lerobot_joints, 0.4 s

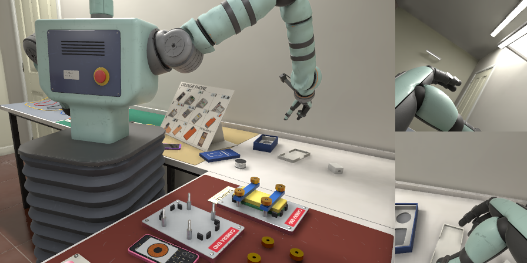R joints -13 129 -42 106 73 17 87, 348 -564 167, 27 43 -86, 74 -67 -10, 37, tips 13 4 105, 13 72 105, 5 37 63. L joints 35 18 -4 130 97 88 -106, 487 327 483, 97 21 11, 24 -87 -44, 81, tips 13 10 103, 18 -89 104, 3 -89 105. Torso joints 313. Base. Camera -729 -521 386, 92 28 -27, 30 -96 2
{"right_j1.pos": -13.1, "right_j2.pos": 128.5, "right_j3.pos": -42.5, "right_j4.pos": 106.4, "right_j5.pos": 73.2, "right_j6.pos": 17.4, "right_j7.pos": 87.0, "right_grip.pos": 46, "right_thumb_x.pos": 12.9, "right_thumb_y.pos": 4.3, "right_thumb_z.pos": 105.0, "right_index_x.pos": 13.2, "right_index_y.pos": 71.7, "right_index_z.pos": 105.5, "right_middle_x.pos": 5.1, "right_middle_y.pos": 37.0, "right_middle_z.pos": 62.6, "left_j1.pos": 35.4, "left_j2.pos": 17.9, "left_j3.pos": -3.6, "left_j4.pos": 130.2, "left_j5.pos": 97.0, "left_j6.pos": 88.5, "left_j7.pos": -105.7, "left_grip.pos": 100, "left_thumb_x.pos": 12.7, "left_thumb_y.pos": 10.3, "left_thumb_z.pos": 103.3, "left_index_x.pos": 17.8, "left_index_y.pos": -89.0, "left_index_z.pos": 104.3, "left_middle_x.pos": 3.4, "left_middle_y.pos": -89.5, "left_middle_z.pos": 105.3, "t1.pos": 313.0, "forward.pos": 0.0, "left.pos": 0.0, "turn_left.pos": 0.0}

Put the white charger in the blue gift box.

{"right_j1.pos": -4.9, "right_j2.pos": 118.5, "right_j3.pos": -44.9, "right_j4.pos": 97.3, "right_j5.pos": 77.1, "right_j6.pos": -7.1, "right_j7.pos": 86.6, "right_grip.pos": 28, "right_thumb_x.pos": 13.0, "right_thumb_y.pos": 12.2, "right_thumb_z.pos": 104.5, "right_index_x.pos": 13.3, "right_index_y.pos": 62.6, "right_index_z.pos": 104.7, "right_middle_x.pos": 5.1, "right_middle_y.pos": 37.0, "right_middle_z.pos": 62.4, "left_j1.pos": 35.3, "left_j2.pos": 17.9, "left_j3.pos": -3.6, "left_j4.pos": 130.2, "left_j5.pos": 97.0, "left_j6.pos": 88.4, "left_j7.pos": -105.5, "left_grip.pos": 100, "left_thumb_x.pos": 12.7, "left_thumb_y.pos": 10.2, "left_thumb_z.pos": 103.3, "left_index_x.pos": 17.8, "left_index_y.pos": -89.0, "left_index_z.pos": 104.3, "left_middle_x.pos": 3.4, "left_middle_y.pos": -89.4, "left_middle_z.pos": 105.3, "t1.pos": 313.7, "forward.pos": 0.1, "left.pos": 0.0, "turn_left.pos": 0.0}
